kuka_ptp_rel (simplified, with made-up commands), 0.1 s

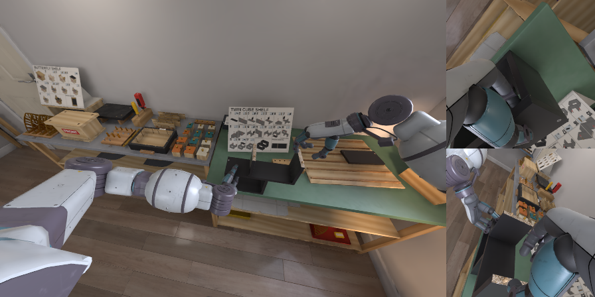R joints 57 62 -42 111 100 -69 -37, 585 -244 326, 3 8 -100, 26 96 9, 29, tips 24 27 147, 24 95 151, 8 58 116. L joints 64 40 -98 122 -5 -71 -91, 592 30 135, 97 -24 0, 0 0 100, 10, tips 22 -36 155, 29 -65 154, 6 -66 153. Torso joints 553. Base. Camera 129 14 756, 70 12 -71, 17 -99 0

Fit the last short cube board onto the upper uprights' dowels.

R: GRIP(112.0)
R: SET_thumb({thumb_x -1.1, thumb_y -6.5, thumb_z -0.9})
R: SET_index({index_x 0.9, index_y 3.0, index_z -0.3})
R: SET_middle({middle_x 0.0, middle_y 10.6, middle_z 2.4})
L: GRIP(0.0)
